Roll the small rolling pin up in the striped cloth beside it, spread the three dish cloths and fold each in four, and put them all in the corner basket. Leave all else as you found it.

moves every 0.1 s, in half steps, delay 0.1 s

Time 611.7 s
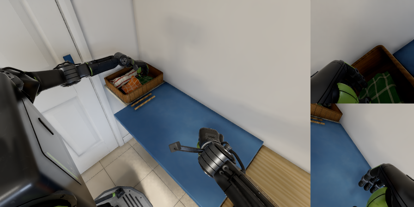C545 R542632323504599513527486595042t515519625i521576626m504576625r488576621l472577609e552560224 L477652469513598513430519431018t515470624i521437625m504436625r487436622l472434609e402595392

L499524497
L499512497
hold
hold
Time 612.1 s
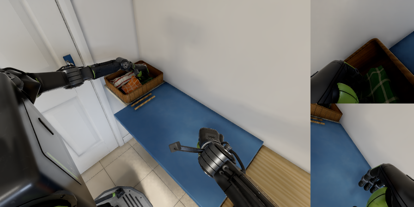C545 R542632323504599513527486595042t515519625i521576626m504576625r488576621l472577609e552559224 L477658469513598513430519431018t515470624i521437625m504436625r487436622l472434609e405597391

hold
L499498497
L499502497
L499504497
L499504497
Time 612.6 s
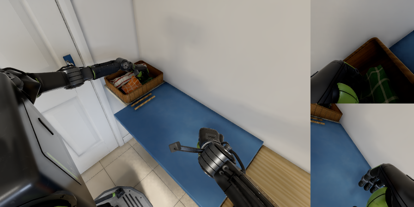C545 R542632323504599513527486595042t515519625i521576626m504576625r488576621l472577609e552559224 L477659469513598514430519431018t515469624i521437625m504436625r487436622l472434609e405597391

L499504497
L499506497
hold
L499504497
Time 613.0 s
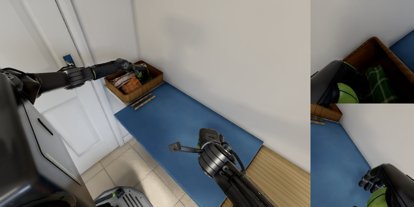C545 R542632323504599513527486595042t515519625i521576626m504576625r488576621l472577609e552559224 L477659469513598514430519431018t515469624i521437625m504436625r487436622l472434609e406597390

Lt500501500
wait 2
L501502498
L503502499
L504502501t500501501
L506500502
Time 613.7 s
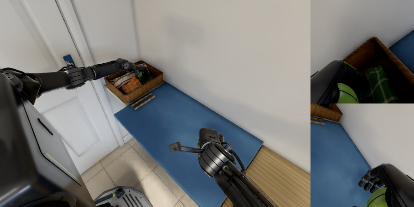C545 R542632323504599513527486595042t515519625i521576626m504576625r488576621l472577609e552560224 L477659469513598514430519431018t515470624i521437625m504436625r487436622l472434609e407597391

L508502502
L508502502
L507502504t501500500
L507502504
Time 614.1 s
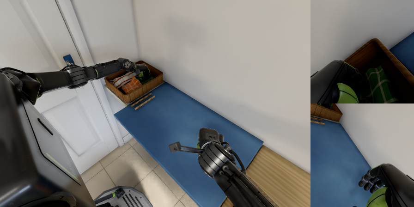C545 R542632323504599513527486595042t515519625i521576626m504576625r488576621l472577609e552559224 L479659470513598513430519431019t514470625i521437625m504436625r487436622l472434609e411596391

L508502502
L506502502t502500500
L506502502
L506502502
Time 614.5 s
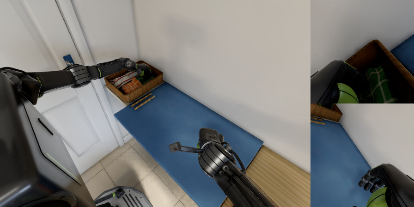C545 R542632323504599513527486595042t515519625i521576626m504576625r488576621l472577609e552559224 L481659472513598513430519431018t515470625i521437625m504436625r487436622l472434609e415595391

L506502500
hold
L501502498
hold
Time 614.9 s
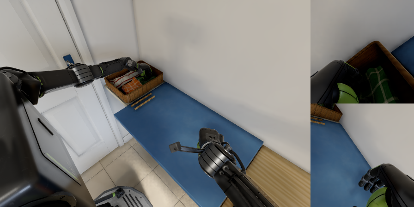C545 R542632323504599513527486595042t515519625i521576626m504576625r488576621l472577609e552559224 L482659472513598513430519431018t515470624i521437625m504436625r487436622l472434609e417595390

hold
hold
L499486496t501500500
L497470495
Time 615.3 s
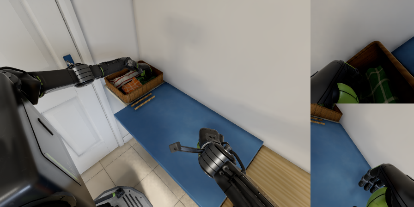C545 R542632323504599513527486595042t515519625i521576626m504576625r488576621l472577609e552560224 L482659472513598513430519431018t515470624i521437625m504436625r487436622l472434609e417595391

L496452494
L495440490t499500500
L494436486500502500500
L495436482500504500500e464480516
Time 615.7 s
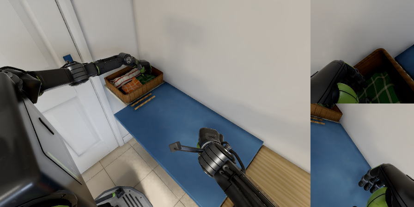C545 R542632323504599513527486595042t515519625i521576626m504576625r488576621l472577609e552559224 L481649471513598514430519431018t516470625i521437625m504436625r487436622l472434609e407593393

L498436480497504501500
L498436480497504501500
L500440475497504501500
L502446469497504501500
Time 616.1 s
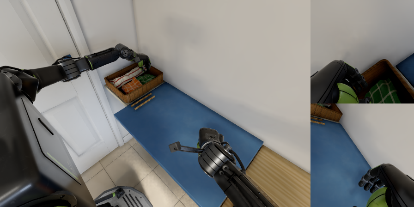C545 R542632323504599513527486595042t515519625i521576626m504576625r488576621l472577609e552560224 L481636468513598512428518433018t515470625i521437625m504436625r487436622l472434609e400589395

L505454459497504501500
L506460449499506502500
L507464446499506502500
L507464446497506501500
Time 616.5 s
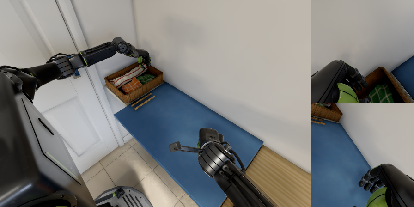C545 R542632323504599513527486595042t515519625i521576626m504576625r488576621l472577609e552560224 L482627459512599511425516436018t515470625i521437625m504436625r487436622l472434609e394587396

L508466450497504501500
L505470458497504501500
L505476464497504501500
L505480472
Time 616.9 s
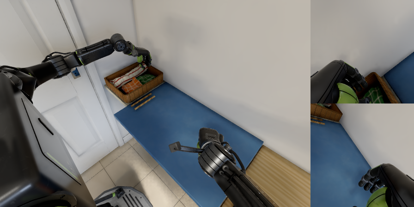C545 R542632323504599513527486595042t515519625i521576626m504576625r488576621l472577609e552560224 L484621449511599509423515438018t515470625i521437625m504436625r487436622l472434609e391585396

L501488484
hold
hold
hold
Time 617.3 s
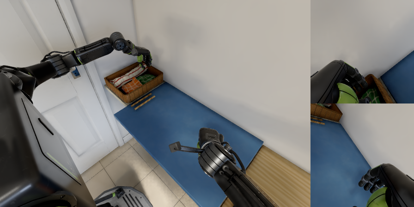C545 R542632323504599513527486595042t515519625i521576626m504576625r488576621l472577609e552560224 L484619446511599509423514438018t515470625i521437625m504436625r487436622l472434609e391585396

hold
R499496497t500495500i500505500m500505500r500505500l500505500 L503494484500502500500t500506500i500494500m500494500r500494500l500494500
R497492497t500483500i500516500m500517500r500516500l500517498 L506494468500504500500t500518500i500482500m500484500r500483500l501484500
R497488495t500474500i500527499m500524501r500524501l500524494 L508492454500504500500t500529500i500471500m500472500r500475500l497473498
R496486494500502500500t500475498i500523498m500525499r500521500l500520493 L510492442500504500500t500534499i500465499m500465500r501472501l499471494
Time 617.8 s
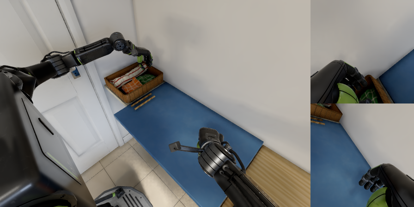C545 R541631323504599513527486595063t515508625i521586626m504586626r488586622l472589609e552559224 L485618442511599509422514440040t515481625i521425626m504426625r487425622l472423610e390585396

R496486494i500513498m500515499 L512492437500504500500t500526498i500475498r501479500l500480493e496498501
R496486494500502500500i500505499r500508499 L511492439500506500500m500485500r500486499l502489494
R497486495e502490501 L511490439500506500500r500490498l501495497
R497486497500502500500e502490501 L511492439499504502500i500497499
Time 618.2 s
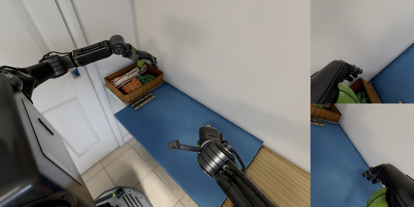C545 R541629322504599513528487595096t515489623i521605624m504606625r487604622l472604602e552558223 L488617431512599509420515442096t515510623i521397625m504395625r488399623l472398603e389585396

R495486496e500494500 L511494439500504500500t500501500
R496486494500502500500e498494499 L511492439500506500500r500499500
R496486494e499494496 L512492437500506500500
R496486494500502500500e499496496 L512490437500506500500l500501501
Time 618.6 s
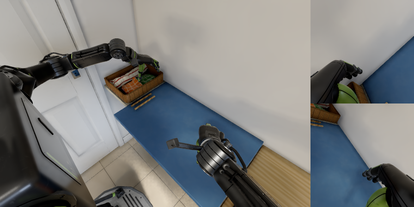C545 R540626321504599513529487595096t515488623i521605624m504606625r487607621l472604602e552556222 L491616417512599508417514446096t515512623i521396625m503393626r488393621l472395602e390587395

R495486496e500492500 L509492438
R497484497500502500500 L507496439500504500500l500500501
R495484496 L506500437498506499500
R495484496500502500500 L506498437498506499500
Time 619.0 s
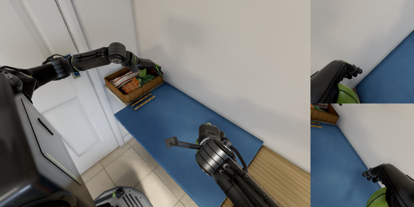C545 R540623321505599513531487594096t515488623i521605624m504606625r487607621l472604602e552555222 L493615404512599508416515448096t515512623i521396625m503393626r488393621l472396603e392589395

R493486496 L503496438500504500500
R495486496500502500500 L503498438500504500500
R496484494 L506500437499506502500
R496484494500502500500 L505498439
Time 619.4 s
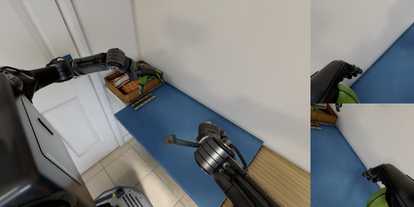C545 R539621320505599512532487594096t515488623i521605624m504606625r487607621l472604602e552554221 L494615392513599507414515451096t515512623i521396625m503393626r488393621l472397603e395591394

R495486496 L506496443500504500500
R497488497500502500500 L504498449500504500500
R497488497 L501500458500504500500
L502498469
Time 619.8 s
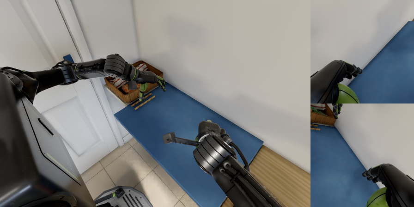C545 R538618319505599512533487593096t515488623i521605624m504606625r487607621l472604602e551553220 L496615379512599507412514454096t515512623i521396625m503393626r488393621l472397603e401594392

R496494499 L499498485
hold
L498498499
hold
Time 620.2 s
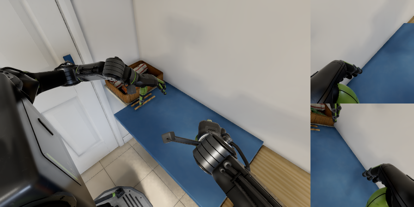C545 R538617319505599512533487593096t515488623i521605624m504606625r487607621l472604602e551553220 L496615376512599507412514454096t515512623i521396625m503393626r488393621l472397603e402595392

hold
hold
hold
L497500501
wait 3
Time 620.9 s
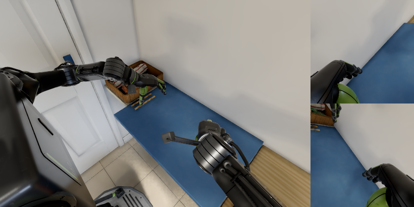C545 R538617319505599512533487593096t515488623i521605624m504606625r487607621l472604602e551553220 L496615376512599507412514454096t515512623i521396625m503393626r488393621l472397603e402595392

hold
hold
hold
hold
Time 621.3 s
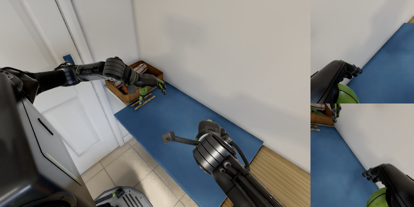C545 R538617319505599512533487593096t515488623i521605624m504606625r487607621l472604602e551553220 L496615376512599507412514454096t515512623i521396625m503393626r488393621l472397603e402595392

hold
hold
hold
hold
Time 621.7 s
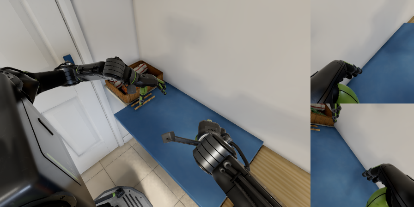C545 R538617319505599512533487593096t515488623i521605624m504606625r487607621l472604602e551553220 L496615376512599507412514454096t515512623i521396625m503393626r488393621l472397603e402595392

done
